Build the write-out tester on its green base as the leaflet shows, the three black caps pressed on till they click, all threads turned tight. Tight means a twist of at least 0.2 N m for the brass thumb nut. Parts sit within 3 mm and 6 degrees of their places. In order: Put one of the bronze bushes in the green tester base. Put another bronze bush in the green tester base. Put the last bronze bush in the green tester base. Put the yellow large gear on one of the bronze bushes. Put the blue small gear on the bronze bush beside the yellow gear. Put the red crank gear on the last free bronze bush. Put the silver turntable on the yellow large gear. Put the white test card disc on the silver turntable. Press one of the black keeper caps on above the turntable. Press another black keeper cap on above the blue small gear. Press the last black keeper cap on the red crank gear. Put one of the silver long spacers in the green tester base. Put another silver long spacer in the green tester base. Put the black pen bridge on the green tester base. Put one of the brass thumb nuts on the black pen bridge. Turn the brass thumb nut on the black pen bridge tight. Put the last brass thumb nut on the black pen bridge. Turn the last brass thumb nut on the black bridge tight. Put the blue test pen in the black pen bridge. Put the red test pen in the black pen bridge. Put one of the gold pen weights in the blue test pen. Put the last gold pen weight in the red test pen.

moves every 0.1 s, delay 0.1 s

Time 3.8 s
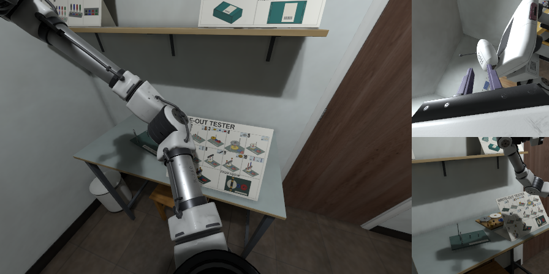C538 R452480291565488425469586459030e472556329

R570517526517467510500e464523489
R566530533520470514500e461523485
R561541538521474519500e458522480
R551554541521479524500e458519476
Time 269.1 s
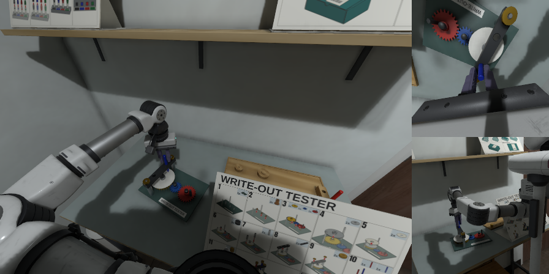C538 R459613354500600501401500484022e419564273

hold
R499493500
R499483500
R502470500
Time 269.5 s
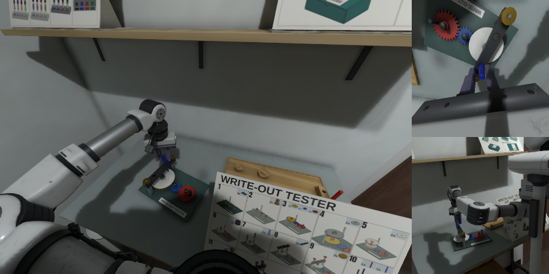C538 R459609354500600501401500484022e419562273

R505459500
R517462496500500500508
R536478492
R549493489
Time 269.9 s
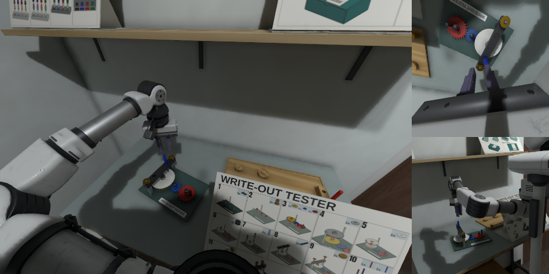C538 R467595353500600501401500484022e422555276

R553500488e509489515
R553501488e511489518
R553501488e513489521
R553502488500500499500e515490523
